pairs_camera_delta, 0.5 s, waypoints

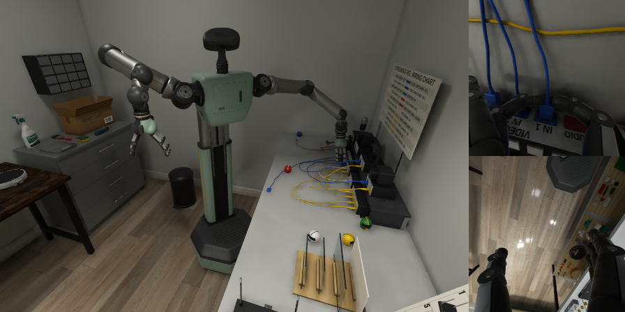R -358 -20 952, 2 88 47, 100 -5 6, 126, tips 0 -75 145, 23 74 147, 0 74 147, -23 74 147. L 730 18 1558, 6 96 27, 32 -27 91, 12, tips 0 17 128, 23 -103 129, 0 -12 129, -23 -101 130. Base. Camera 764, -2 -89 -46

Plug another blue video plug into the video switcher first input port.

R: position x=+0 y=+0 z=+0 rotation rx=+0.0 ry=+0.0 rz=-0.1 index index_x=+0 index_y=+0 index_z=+0 middle middle_x=+0 middle_y=+0 middle_z=+0 ring ring_x=+0 ring_y=+0 ring_z=+0 | L: position x=+5 y=+1 z=-3 grip=-12 thumb thumb_x=+0 thumb_y=-10 thumb_z=-4 index index_x=+0 index_y=+13 index_z=+10 middle middle_x=+0 middle_y=+14 middle_z=-6 ring ring_x=+0 ring_y=+11 ring_z=+9 | base forward=+0 left=+0 turn_left=+0.0
